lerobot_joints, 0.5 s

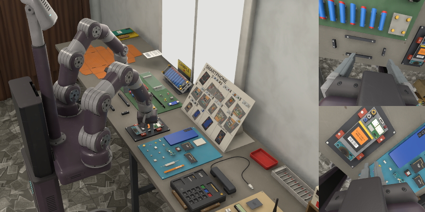R joints -30 11 51 87 -1 20 -31, 405 12 60, 16 9 -98, 88 -47 10, 16. L joints 25 20 20 101 0 40 -25, 407 349 135, 0 0 -100, 0 -100 0, 94. Torso joints 679. Base. Camera -308 -1447 1354, 38 72 -58, 89 -46 0
{"right_j1.pos": -30.4, "right_j2.pos": 11.3, "right_j3.pos": 51.1, "right_j4.pos": 86.5, "right_j5.pos": -0.8, "right_j6.pos": 20.4, "right_j7.pos": -31.4, "right_grip.pos": 17, "left_j1.pos": 24.7, "left_j2.pos": 19.8, "left_j3.pos": 19.9, "left_j4.pos": 100.8, "left_j5.pos": -0.1, "left_j6.pos": 39.5, "left_j7.pos": -24.6, "left_grip.pos": 100, "t1.pos": 678.8, "forward.pos": 0.0, "left.pos": 0.0, "turn_left.pos": 0.0}

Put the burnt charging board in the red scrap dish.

{"right_j1.pos": -45.8, "right_j2.pos": -8.4, "right_j3.pos": 83.4, "right_j4.pos": 68.0, "right_j5.pos": -40.0, "right_j6.pos": 21.4, "right_j7.pos": 60.9, "right_grip.pos": 17, "left_j1.pos": 24.6, "left_j2.pos": 21.0, "left_j3.pos": 17.2, "left_j4.pos": 102.4, "left_j5.pos": -0.1, "left_j6.pos": 39.4, "left_j7.pos": -24.6, "left_grip.pos": 100, "t1.pos": 677.3, "forward.pos": 0.0, "left.pos": -0.1, "turn_left.pos": 0.0}
